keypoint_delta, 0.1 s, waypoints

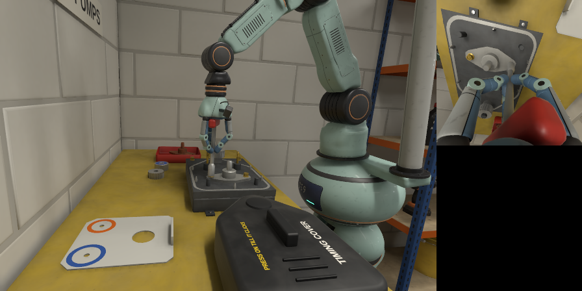R -6 156 697, 1 100 1, -99 1 14, 5, tips 0 -9 145, 9 6 144, -12 1 144. Base. Camera 1161, 1 21 98, 100 -5 0

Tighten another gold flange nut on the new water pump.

R497499501498500484500500512t502507496i475489481m526501487 B500500500
